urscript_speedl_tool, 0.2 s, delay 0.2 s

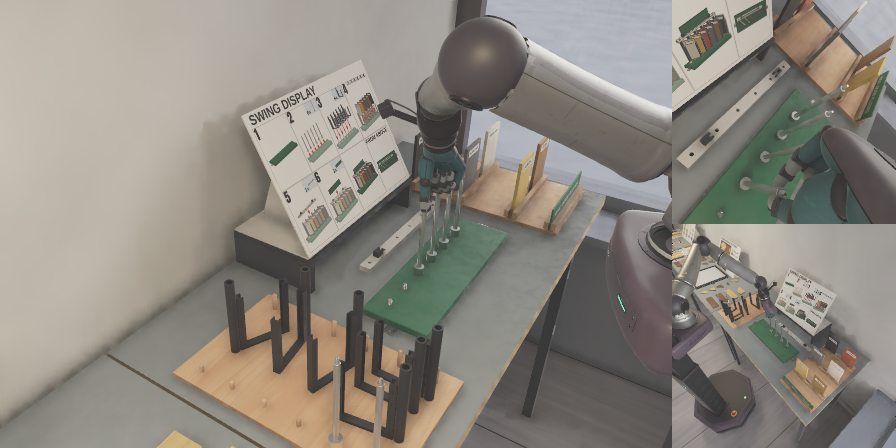R 183 600 1041, -15 95 -28, 43 31 85, 0, tips 15 36 124, 17 56 125, 7 45 62, -10 42 56, -22 41 51. Base. Camera 773, 1 53 85, 100 -1 0

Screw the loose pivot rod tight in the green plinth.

speedl(in_tool([-0.005, -0.001, 0.002, -0.01, 0.66, 2.01]), a=5)
rq_move(254)
set_thumb([0.000, 0.000, 0.000])
set_index([0.000, 0.000, 0.000])
set_middle([0.000, 0.000, 0.000])
set_ring([0.000, 0.000, 0.000])
set_little([0.000, 0.000, 0.000])
set_base([0.000, 0.000, 0.00])
